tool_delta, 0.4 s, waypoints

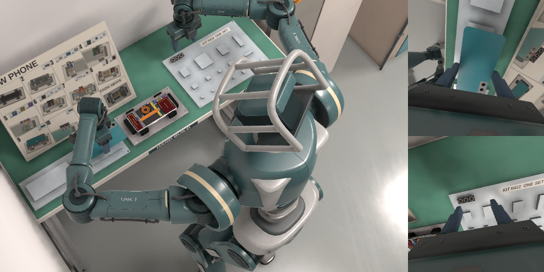R -9 1649 1169, 1 100 0, 80 -1 59, 64. L -272 1664 799, 0 100 -1, -59 0 81, 75. Base. Camera 1725, 3 90 44, 100 -4 0

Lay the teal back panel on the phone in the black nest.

R500500500500500500500 L356506499500500500496
